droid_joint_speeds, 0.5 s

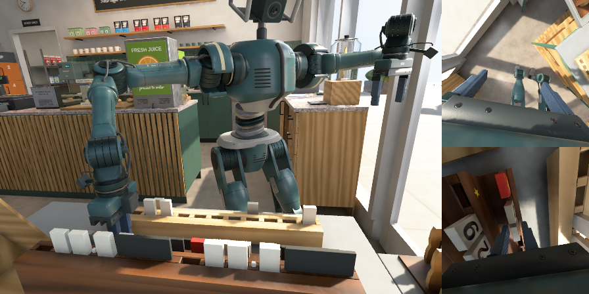R joints 54 90 -82 87 -88 61 -60, 331 -576 62, 1 0 -100, -83 55 -1, 26. L joints 97 60 -79 121 -78 103 -118, 373 238 307, 0 0 -100, 0 -100 0, 110. Torso joints 405. Base. Camera 839 -545 414, -87 38 -30, 42 91 -5

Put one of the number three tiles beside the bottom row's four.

[0.12, 0.31, 0.10, 0.43, -0.01, 0.23, 0.16, 0.77, 0.00, 0.00, 0.00, 0.00, 0.00, 0.00, 0.00, 0.00, 0.000, 0.000, 0.000, 0.000]
